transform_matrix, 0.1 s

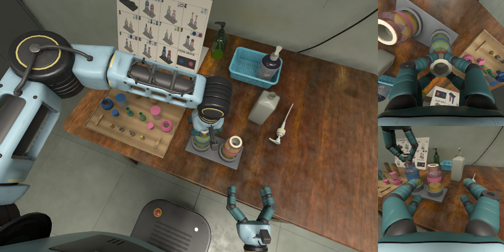R 324 -190 131, 94 33 -7, 33 -94 -1, 81, tips 18 -49 131, 19 49 131, -19 49 131, -19 -49 131. L 453 -2 170, 12 7 -99, -49 87 0, 8, tips 18 12 131, 19 -12 130, -19 -12 131, -19 12 131. Base. Camera 211 -41 711, 39 14 -91, 36 -93 1
right matrix: 0.069 0.332 0.941 0.324 0.018 -0.943 0.332 -0.190 0.997 -0.006 -0.071 0.131; gripper: 0.081; thumb: 0.018 -0.049 0.131; index: 0.019 0.049 0.131; middle: -0.019 0.049 0.131; ring: -0.019 -0.049 0.131
left matrix: -0.864 -0.490 0.119 0.453 -0.485 0.872 0.070 -0.002 -0.138 0.003 -0.990 0.170; gripper: 0.008; thumb: 0.018 0.012 0.131; index: 0.019 -0.012 0.130; middle: -0.019 -0.012 0.131; ring: -0.019 0.012 0.131
base: 0.000 0.000 0.000

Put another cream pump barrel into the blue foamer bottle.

right ring: -0.019 -0.050 0.131
left matrix: -0.864 -0.490 0.119 0.454 -0.485 0.872 0.070 -0.003 -0.138 0.003 -0.990 0.167; gripper: 0.000; thumb: 0.018 0.008 0.129; index: 0.019 -0.007 0.128; middle: -0.019 -0.006 0.128; ring: -0.019 0.006 0.128
